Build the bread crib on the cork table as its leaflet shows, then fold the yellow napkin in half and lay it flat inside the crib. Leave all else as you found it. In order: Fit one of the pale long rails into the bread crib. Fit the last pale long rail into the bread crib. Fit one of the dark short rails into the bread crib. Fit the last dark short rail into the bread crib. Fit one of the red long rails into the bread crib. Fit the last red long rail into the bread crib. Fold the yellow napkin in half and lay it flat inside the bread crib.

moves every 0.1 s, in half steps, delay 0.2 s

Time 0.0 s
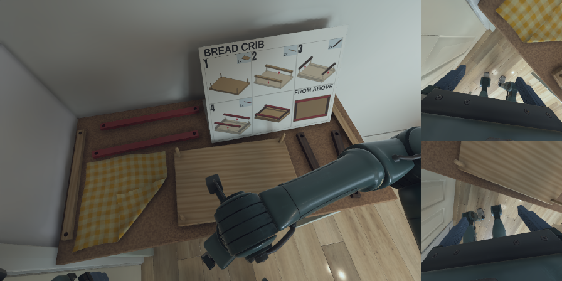C562 R509626264499600500577500564110e579583289 L429634235500600500576500565110e421605165

hold
B500498499
B499493498
B497485496
B496478493
B495473491
B495470490
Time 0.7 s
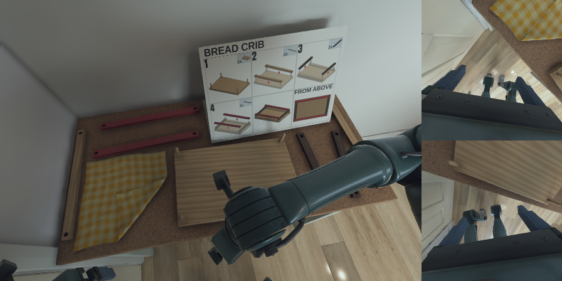C562 R516626267500600500577500563110e586583291 L435634239500600500577500564110e426605170

B494468490
B494467490
B494469490
B495472491
B496477492
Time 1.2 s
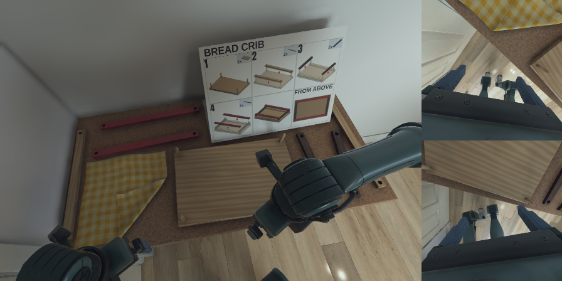C562 R537626278499600500580501560110e606583298 L455634253500600500579501561110e441605183

B497482494
B498489496
B500496498
B505498491
B512495476
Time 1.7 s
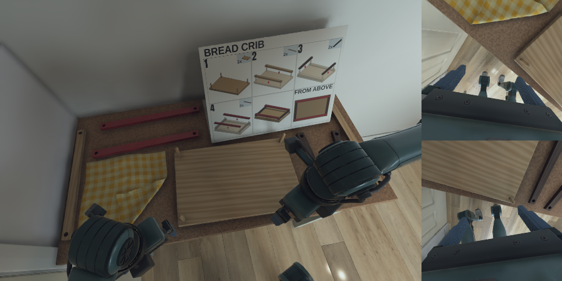C562 R545626281499600500581501559110e616583301 L463634258499600500580501559110e449605189

B520490460
B526486447
B531483438
B533481432
B534481431
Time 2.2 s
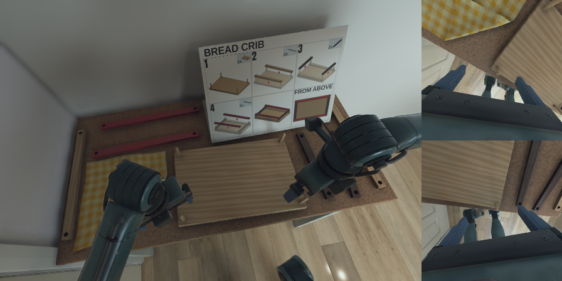C562 R559626296500600500589500545110e633583305 L475634287500600500589500546110e450605221

B533481433
B530483440
B525486449
B518491462
B511495477
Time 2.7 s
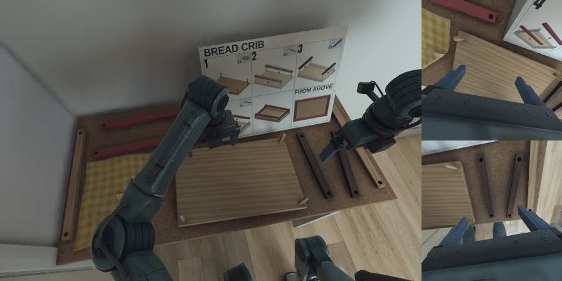C562 R588626316499600500598501521110e660583306 L504634328499600500598501522110e462605268

hold
hold
hold
hold
hold
